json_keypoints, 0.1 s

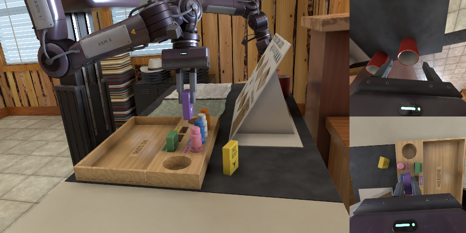R 401 -117 158, 8 -25 -96, -95 -30 0, 18. L 447 617 111, 34 -3 -94, 8 100 0, 84. Base. Camera 725 -691 341, -51 80 -33, 86 51 -9
{"right": {"points": [391.2, -87.2, 273.4, 418.9, -111.8, 157.8, 383.1, -123.1, 157.7]}, "left": {"points": [405.8, 620.2, 223.6, 451.3, 668.2, 110.9, 442.8, 565.0, 111.1]}, "base": [0.0, 0.0, 0.000]}

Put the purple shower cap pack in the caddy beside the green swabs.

{"right": {"points": [363.7, -79.0, 256.1, 388.6, -104.5, 140.2, 354.6, -113.9, 140.3]}, "left": {"points": [406.1, 620.0, 223.7, 451.6, 668.0, 111.0, 443.2, 564.8, 111.2]}}
